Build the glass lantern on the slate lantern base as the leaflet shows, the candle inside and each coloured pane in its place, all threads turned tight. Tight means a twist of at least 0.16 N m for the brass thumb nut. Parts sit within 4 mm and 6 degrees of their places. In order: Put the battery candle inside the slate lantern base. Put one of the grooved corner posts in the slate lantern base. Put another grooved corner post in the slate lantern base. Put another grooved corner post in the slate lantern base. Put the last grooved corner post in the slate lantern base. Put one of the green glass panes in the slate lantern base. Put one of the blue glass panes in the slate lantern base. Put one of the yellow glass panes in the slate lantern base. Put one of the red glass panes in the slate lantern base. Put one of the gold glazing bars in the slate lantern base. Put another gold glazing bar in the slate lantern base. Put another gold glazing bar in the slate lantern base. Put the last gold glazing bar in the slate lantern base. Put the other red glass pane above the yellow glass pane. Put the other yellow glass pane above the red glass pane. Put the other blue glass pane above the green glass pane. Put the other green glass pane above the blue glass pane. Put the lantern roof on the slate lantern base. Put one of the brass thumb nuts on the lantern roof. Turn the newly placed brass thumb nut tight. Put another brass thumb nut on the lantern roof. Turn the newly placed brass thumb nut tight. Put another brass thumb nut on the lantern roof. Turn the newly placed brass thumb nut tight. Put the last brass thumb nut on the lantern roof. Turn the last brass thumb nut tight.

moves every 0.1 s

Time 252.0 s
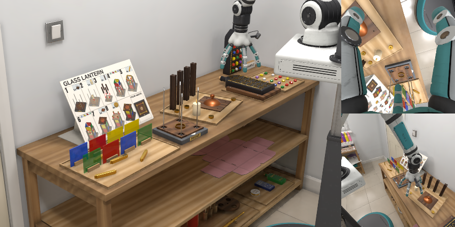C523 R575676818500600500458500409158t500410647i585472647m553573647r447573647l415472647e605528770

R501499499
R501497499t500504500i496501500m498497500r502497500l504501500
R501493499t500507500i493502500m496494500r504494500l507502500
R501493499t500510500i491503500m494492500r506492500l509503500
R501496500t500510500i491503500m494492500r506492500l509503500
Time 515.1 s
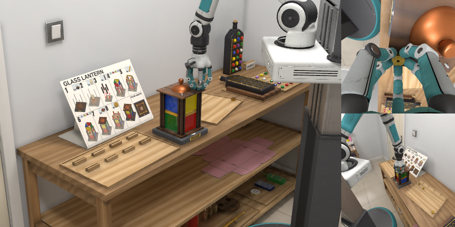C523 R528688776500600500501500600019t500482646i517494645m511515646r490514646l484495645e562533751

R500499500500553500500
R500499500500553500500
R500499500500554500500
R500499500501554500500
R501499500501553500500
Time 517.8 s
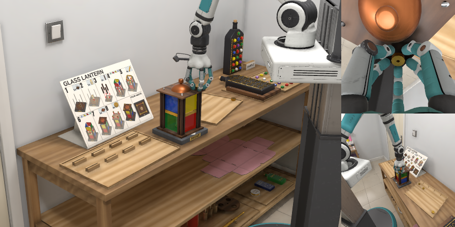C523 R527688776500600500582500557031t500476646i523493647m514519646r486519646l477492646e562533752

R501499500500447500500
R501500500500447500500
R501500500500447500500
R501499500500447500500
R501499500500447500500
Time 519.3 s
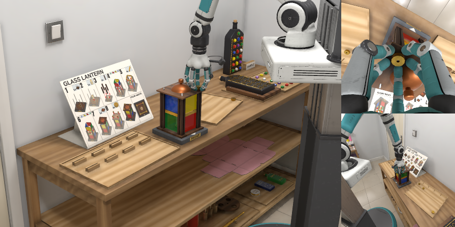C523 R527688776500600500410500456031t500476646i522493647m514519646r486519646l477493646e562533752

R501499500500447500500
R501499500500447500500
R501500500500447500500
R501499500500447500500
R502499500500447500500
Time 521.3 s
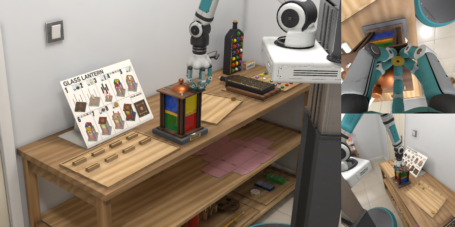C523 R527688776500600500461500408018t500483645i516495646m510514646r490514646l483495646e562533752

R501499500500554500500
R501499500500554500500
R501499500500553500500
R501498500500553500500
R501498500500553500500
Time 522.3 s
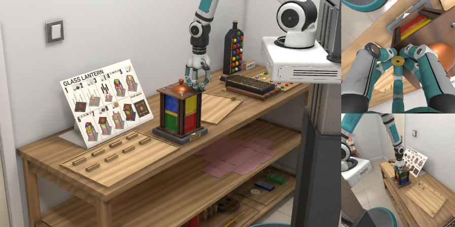C523 R527689776500600500432500573018t500483645i517495646m510514646r490514645l483495646e562533752

R502498500501553500500
R502498500500554500500
R501499500500554500500i485504492m491491493r507489493l514503493
R501498500500553500500
R501498500500553500500
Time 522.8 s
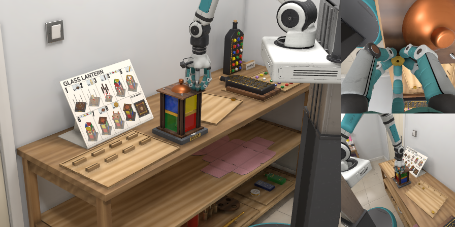C523 R527688776500600500524500597018t500482645i516495646m510514645r490513646l483494646e562533752

R501498500500553500500
R501498499500553500500
R501498499500553500500
R501498499501553500500
R501498499501553500500
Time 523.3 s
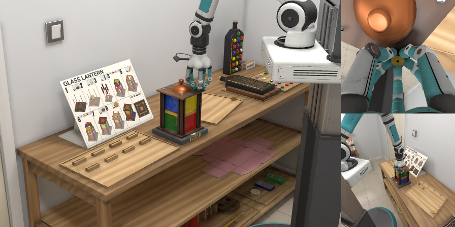C523 R527689776500600500595500532018t500483645i516495646m510514645r489514646l483494646e562533752

R501498500500554500500t500505497i491502495m495494496r505494496l509502495
R501498500500554500500t500501499i498500499m499499499r501499499l501500499
R501498500500547500500t500499500i501500500m500501500r499500500l499500500
R501498499500526500500m500501500r499500500
R501499499500508500500t500499500i501500500m500501500r499500500l500499500
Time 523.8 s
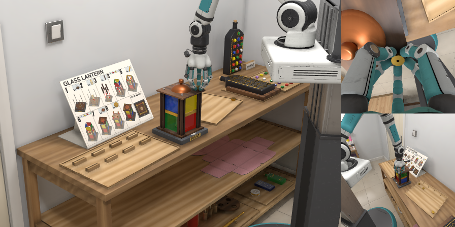C523 R527688776500600500592500460022t500481646i518495647m511515646r488515646l481494647e562533752

Rt500499500r500501500l499499500
Rt500497499i503499499m501502499r498503499l497499499
R501499500t500497499m502503499
Rt500498500r499502500l498499500
R501499500500486500500t500499501i503499501m501502501r499502501
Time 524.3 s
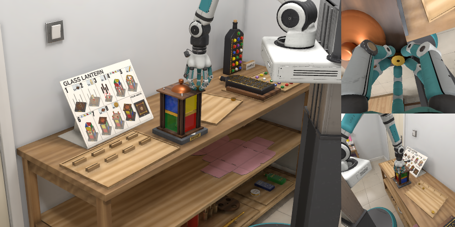C523 R527688776500600500593500462028t500478645i521494646m513518645r487518646l478493646e562533752

R501499500500465500500t500499501m501501501l499500501
R501499500500451500500t500499501m501501501
R501499500500447500500r499501500l499500500
R501499500500447501500t500499501
R502500500500447501500
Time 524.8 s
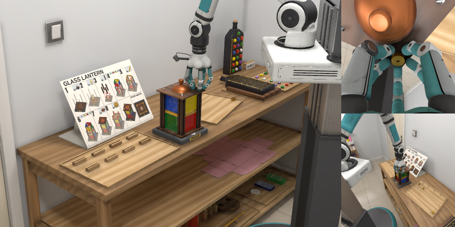C523 R527688776500600500586500551031t500476647i523493647m514519646r486519646l477493646e562533752

R502500500500447500500
R501499499500447500500
R501499499500447500500
R501499500500447500500
R501499500500447500500
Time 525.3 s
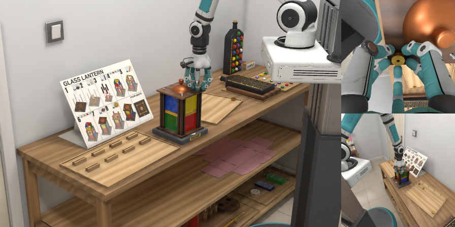C523 R527688776500600500504500600032t500476647i523493647m514519646r485519646l477493646e562533752

R501499500500447500500
R501499500500447500500
R501499500499447500500
R501499500499447500500
R501500500500447500500
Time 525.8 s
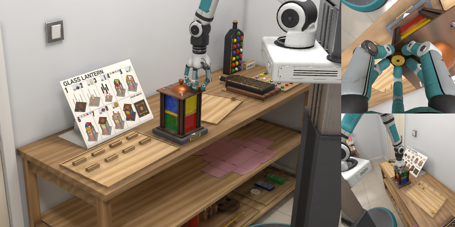C523 R527688776500600500419500558032t500476647i523493647m514519646r485519646l477493646e562533752

R501500500500447500500
R501499499500447500500
R501499500500447500500
R501499500500447500500
R502499500500447500500
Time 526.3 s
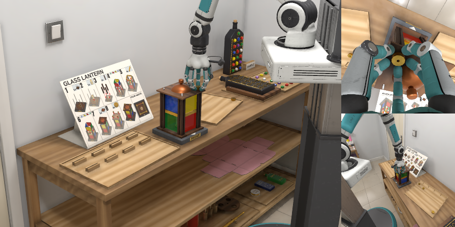C523 R527688776500600500407500463032t500476647i523493647m514519646r485519646l477493646e562533752

R501499499500447500500
R501499499500447500500
R501499500500447500500
R502499500500447501500
R501499500500447501500
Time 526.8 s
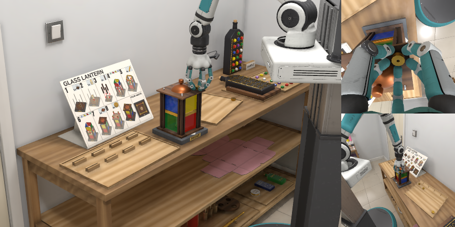C523 R528688776500600500480500402032t500476647i523493647m514519646r485519646l477493646e562533752

R501499500500447500500
R501499500500447500500t500504500i497501500m499499501r501499501l502501501
R501500500500447500500t500506500i495501500m498497501r503497501l504501501
R501499500500453500500t500506500i494501500m497496500r503497500l505501500
R501499499500473500500t500505500i494501500m496495500r504495500l506502500
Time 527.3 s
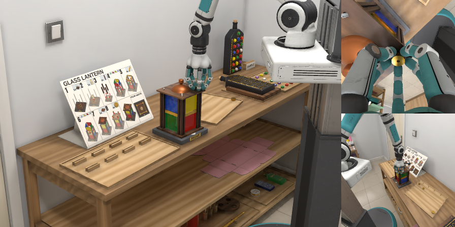C523 R527688776500600500565500424024t500482647i518494647m512516647r488517647l481494647e562533752

Rt500502499i498501499m498498499r502498499l503501499
R502499500500499500500t500505497i493502496m496495496r504494496l507502496
Rt500509495i489504493m494491494r507491494l510503494
Rt500508495i490503494
R501499499500507500500t500507496i491503495m496493496r506492495
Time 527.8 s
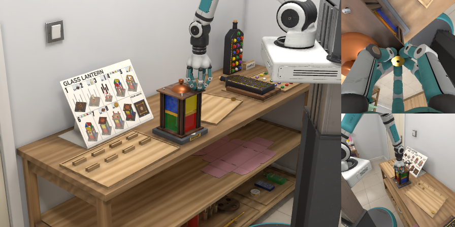C523 R527688776500600500566500425020t500483646i516494646m510514646r489515646l483494646e562533752

R501498499500527500500
R501498500500545500500
R501498500500552500500t500508496i491505495m494493495
R501498500500553500500t500509495i489506493m493491494r507490493l512502493
R501498500501553500500t500510494i487506492m492490493r508488492l513503492
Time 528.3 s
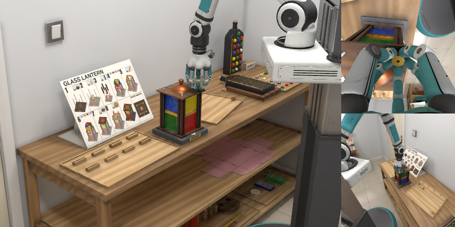C523 R527689776500600500488500401019t500483646i516494646m511514646r489515646l483495646e562533752

R501498499501553500500t500510495l513502493
R501498499500553500500
R501498500500553500500
R501498500500553500500
R501498500500553500500
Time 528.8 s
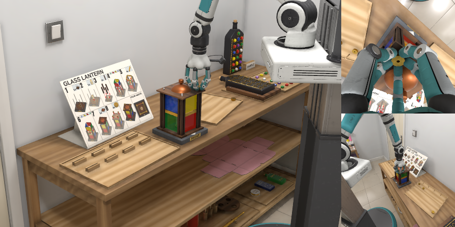C523 R528689776500600500410500456019t500483646i516494646m510514646r489515646l484495646e562533752

R501498500500554500500
R501498500500554500500
R501498500501553500500
R501498500501553500500
R501498500500553500500
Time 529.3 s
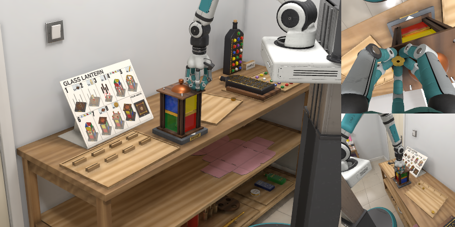C523 R527689776501600500415500552019t500483646i516494646m510514646r489515646l484495646e562533752

R501498500500553500500
R501498500500553500500
R501498500500553500500
R501498500500553500500i488507493l513501494
R501498500501553500500
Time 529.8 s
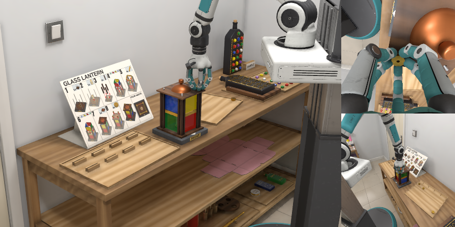C523 R527689776501600500497500600019t500483646i516494646m510514646r489515646l484494646e562533752

R501498500501553500500
R501498500500553500500
R502498500500554501500
R502498500501554500500
R501498500500553500500
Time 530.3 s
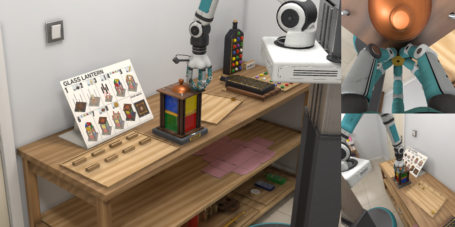C523 R527689776500600500582500557019t500483646i516494646m510514646r489515646l484494646e562533752

R501498500500553500500
R501498500500553500500t500509495i490505494m494492495r507491494l510501494
R501498500500553500500t500503498i496502498m498497498r503496498l504501498
R501498500501552500500t500499500i501500500m501500500r500501500l499500500
R501498500501535500500m501501500
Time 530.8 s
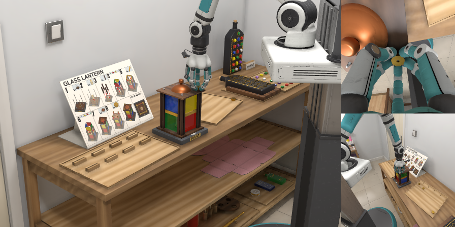C523 R527688776500600500594500465022t500482646i517493646m511515646r488516646l482494646e562533752

R501498499500514500500t500499500i501500500r500500499
Ri501500500m500501500r499500500l500499500
Rt500497500i502500500m501502500r498502500l498499500
Rt500496500i504499499m502503500r497503500l496498499
Rt500497500r498502500
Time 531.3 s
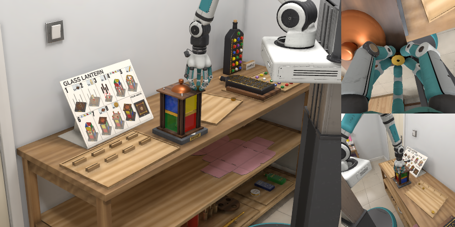C523 R527688776500600500592500460028t500478647i520493646m513517646r486518646l480493646e562533752

R501499500500492500500t500498500r499501500l497499500
R501499500500472500500t500499500i502500501
R502499500500454500500t500499500m501501501r500501501
R502499500500447500500t500499500
R501499500500447500500
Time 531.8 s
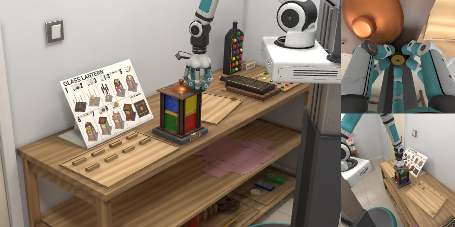C523 R528688776500600500596500527032t500476646i523492647m514519647r486519647l478492646e562533751

R501500500500447500500m500501500
R501500500499447500500
R501499500499447500500
R501499500500447500500
R501499499500447501500
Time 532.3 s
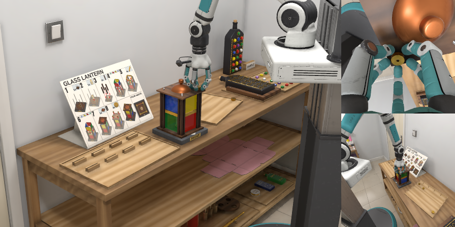C523 R527688776501600500530500595032t500476646i523492647m514520647r486519647l478492646e562533752

R501499499500447500500
R501499500500447500500
R501499500500447500500
R502499500499447500500
R501499500499447500500
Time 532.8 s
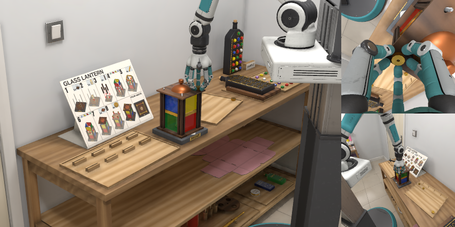C523 R527688776500600500436500577032t500476646i523492647m514520647r486519647l478492646e562533752

R501499500500447500500
R501499500500447500500
R501499500500447500500
R501500500500447500500
R501500499500447500500
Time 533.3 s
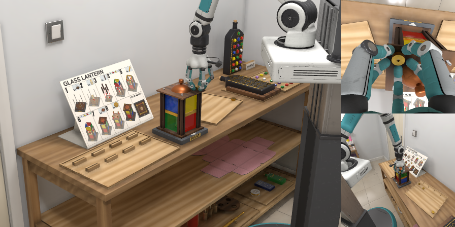C523 R527688776501600500401501489032t500476646i523492647m514520647r486519647l478492646e562533752

R501499500500447500500
R502499500500447500500
R502499500500447500500
R501499500500447500500
R501499500500446500500
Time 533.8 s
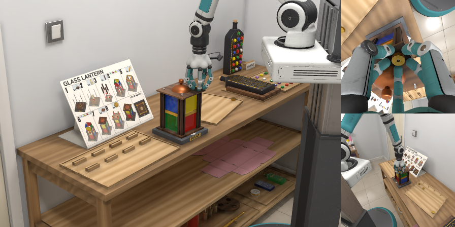C523 R527688776500600500447501415032t500476646i523492647m514520647r486519647l478492646e562533752

R501499499499446500500
R501499499499447500500
R501499500500447501500t500502500i498501500m499498500r502498500l501501501
R501499500500447501500t500505500i495502500m497496500r503495500l504502501
R501499500500450500500m497496500r503495500
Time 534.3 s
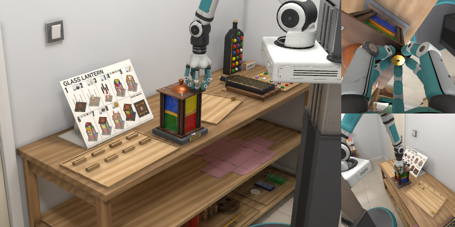C523 R527688776500600500551500414026t500479647i521494647m513518647r488517647l479493647e562533752

R501499500500467500500t500505500i495502500m497496500r504495500l506502500
R501500500500487500500t500501500i498500499m499498499r502498499l503501499
Rt500504498i493502497m496494497r505494496l507502496
Rt500508495i489503493m493490493r508489492l512504493
R501499500500503500500t500510494i486504492m491487492r509487491l514505492
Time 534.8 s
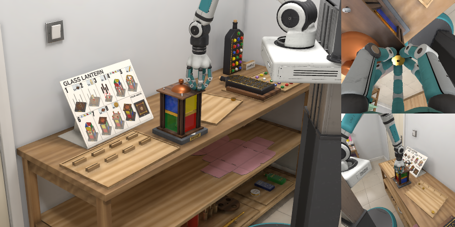C523 R527688776501600500567500426020t500482646i517495646m510515646r490514646l484495646e562533752

R501498500500520500500m492488492r509488492
R501498500500541500500i488504493
R502498500500551500500r508488492l512504493
R502498500501553500500i488505493
R501498500501553500500
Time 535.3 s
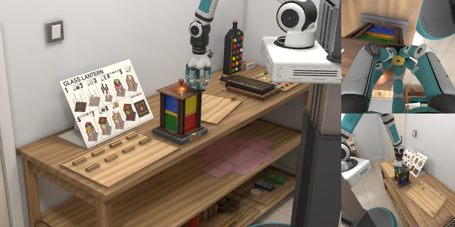C523 R527689776500600500494500400019t500482646i516494646m510515646r490514646l484495646e562533752

R501498500500553500500
R502498500500553500500
R501498500500553500500
R501498500500553500500
R501498500500554500500
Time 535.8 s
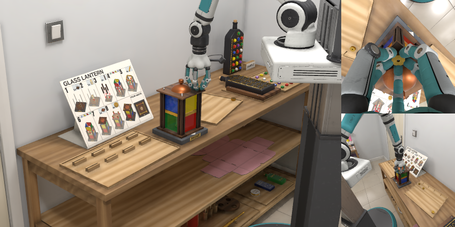C523 R527689776500600500413500451019t500482646i516495646m510515646r490514646l484495646e562533752

R501498500500554500500
R501498500500553500500
R501498499501553500500i488505493r507487492
R501498499501553500500
R501498500500553500500
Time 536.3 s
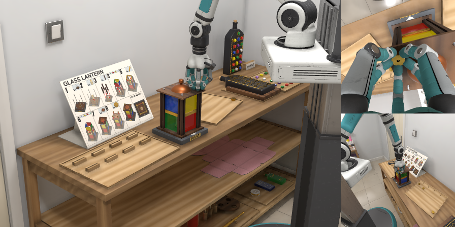C523 R527689776500600500411500546019t500482646i516495646m510515646r490514646l484495646e562533752

R501498500500553500500
R501498500500553500500
R501498500500553500500
R501498500500553500500
R501498500500554500500
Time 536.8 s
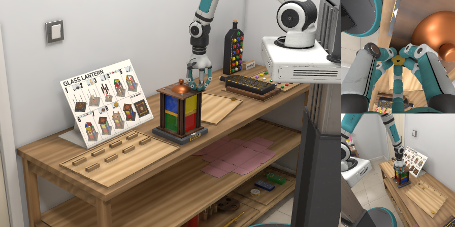C523 R527689776501600500481500598019t500482646i517495646m510515646r490514646l484494646e562533752

R501498500500554500500m494488492r507488492
R501498500500553500500
R501498500501553500500
R501497500501553500500
R501497500500553501500
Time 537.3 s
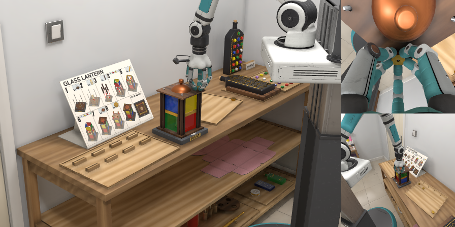C523 R528689776501600500579500562019t500482646i517494646m511514645r490513646l484494646e562533752

R501498500500553501500
R501498500500553500500i489505493m494489493r506489493l511504493
R501497500500553499500t500504498i495503497m497495497r503494497l505502497
R501497500501553500500t500499500i500500501m500500501r501500500l501500500
R501498500501541500500i501500500m500501500r500501500l499500500
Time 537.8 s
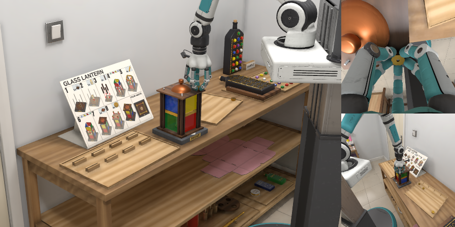C523 R527688776500600500595500470022t500480646i518494646m511515646r489515647l483494646e562533752

R501498500500521500500m501500500
Rt500499499i501500499m501500499r499500499
Ri502500499m501501499r499500499l499499499
Rt500497500i503499500m502502500r498501499l498499500
Rr498501499
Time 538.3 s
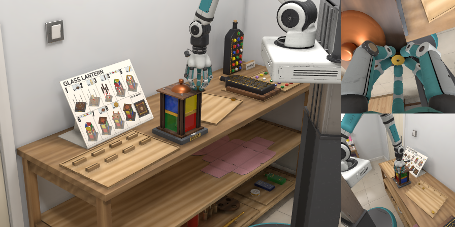C523 R527688776500600500592500460026t500478645i520493646m513516645r488517646l481493646e562533752

R501499500500488500500t500499500m501501500
R501499500500467500500m500501500r498502500l498499500
R501499499500452500500t500499501i502500501m500502501r499502501l497499500
R501499499500447500500m501502501r499502501
R502499500500447500500m501502501
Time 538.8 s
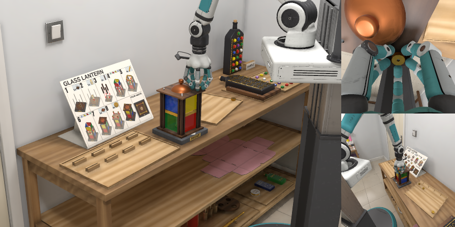C523 R527688776500600500598500521030t500477646i522493646m513518646r486519646l478492646e562533751

R502499500500447500500t500499500
R501499500499447500500
R501500500499447500500
R501500500500447500500
R501499500500447501500
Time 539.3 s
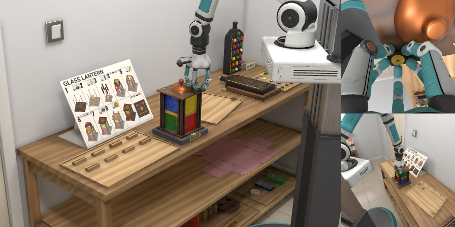C523 R527688776500600500526500596032t500476646i522493647m514519646r486519646l477492646e562533752

R501499500500447500500
R502499500500447500500
R501499499500447500500
R501499500500447500500
R501499500500446500500
